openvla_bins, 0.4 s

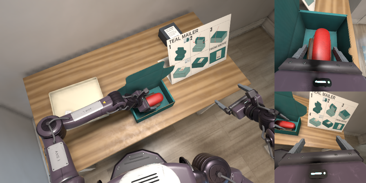R 403 14 777, -21 -41 89, 80 -59 -8, 110. L 76 53 1037, 60 1 80, 44 83 -34, 90. Base. Camera 1025, 0 -38 -93

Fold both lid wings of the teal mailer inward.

128 129 127 128 128 128 255 128 128 128 128 128 128 209 128 128 128
